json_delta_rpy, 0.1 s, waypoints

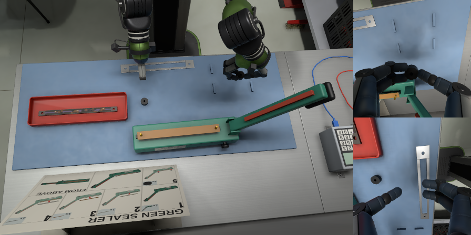R 419 -129 936, 0 0 -100, -100 -1 0, 37, tips 0 -28 129, 12 26 131, -12 26 131. L 513 175 1008, -1 -1 -100, 23 97 -1, 16, tips 0 18 129, 12 -16 130, -12 -15 130. Base. Camera 877 -109 1756, -31 9 -95, 10 99 6

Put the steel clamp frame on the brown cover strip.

{"right": {"position": {"x": -25.4, "y": -10.8, "z": -9.9}, "rotation": {"roll": -0.1, "pitch": 0.5, "yaw": 0.6}, "thumb": {"thumb_x": 0.0, "thumb_y": 0.1, "thumb_z": 0.0}, "index": {"index_x": 0.0, "index_y": -0.6, "index_z": -0.1}, "middle": {"middle_x": 0.0, "middle_y": -0.6, "middle_z": -0.1}}, "left": {"position": {"x": 0.4, "y": -0.3, "z": -0.1}, "rotation": {"roll": 0.1, "pitch": -0.1, "yaw": 0.3}, "grip": 0.01, "thumb": {"thumb_x": 0.0, "thumb_y": -7.3, "thumb_z": -3.4}, "index": {"index_x": 0.0, "index_y": 7.1, "index_z": -3.1}, "middle": {"middle_x": 0.0, "middle_y": 5.0, "middle_z": -2.1}}, "base": {"forward": 0.0, "left": 0.9, "turn_left": 0.0}}
